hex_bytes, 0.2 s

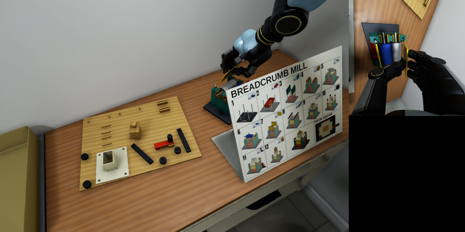R 189 453 637, -29 85 44, -57 -52 64, 0, tips 0 -12 176, 30 8 178, 0 9 178, -30 9 178. Base. Camera 653, -6 74 67, 100 8 0

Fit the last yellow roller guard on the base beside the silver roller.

80E7EB85E7E38087E5FF4800800800800800800800800800800800800800800800
